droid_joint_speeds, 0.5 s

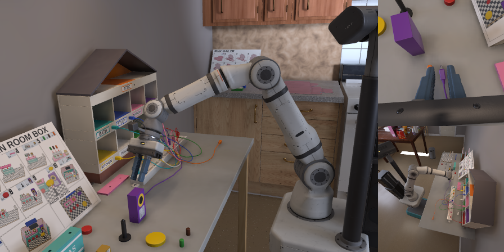R joints -26 24 91 38 54 -80, 560 363 85, 3 57 -82, 100 -7 -1, 19. Torso joints 318. Base. Camera -14 1152 562, 42 -86 -31, -90 -43 -3

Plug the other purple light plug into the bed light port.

[0.02, 0.08, -0.03, 0.04, 0.06, -0.20, 0.83, 0.000, 0.000, 0.000, 0.000]
